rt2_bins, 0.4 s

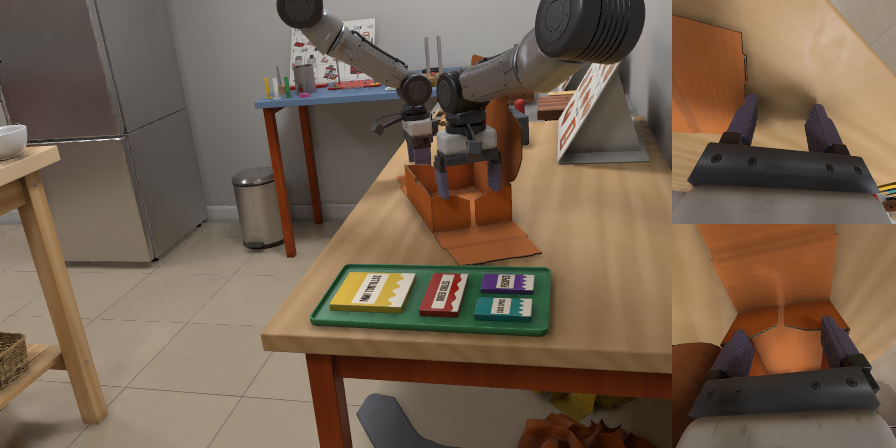R -58 -95 82, 0 0 -100, -97 24 0, 83. L 56 314 22, 0 0 -100, 26 96 0, 60. Base. Camera -660 -1096 469, 30 89 -35, 92 -36 -12

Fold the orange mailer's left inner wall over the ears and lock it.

0 128 128 128 128 128 128 28 126 122 120 128 128 128 93 128 128 128
